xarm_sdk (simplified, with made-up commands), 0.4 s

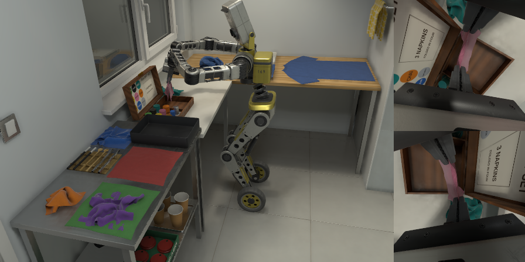R 556 64 191, 24 23 -94, 92 25 30, 2. L 532 154 190, 32 -7 -95, -92 -25 -29, 2. Base. Camera -242 2148 959, 25 -84 -48, -96 -26 -5
right.set_servo_cartesian([556.1, 64.3, 190.6, 162.6, -8.9, 107.7])
right.set_gripper_position(18)
left.set_servo_cartesian([531.6, 153.7, 190.5, -162.8, -8.4, -77.4])
left.set_gripper_position(18)
base.move(0.0, 0.0, 0.0)

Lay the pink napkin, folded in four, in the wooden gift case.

right.set_servo_cartesian([575.5, 98.8, 183.0, 159.4, -8.6, 97.8])
right.set_gripper_position(17)
left.set_servo_cartesian([566.9, 191.8, 182.5, -159.8, -8.1, -88.2])
left.set_gripper_position(2)
base.move(-0.2, 0.0, 0.0)
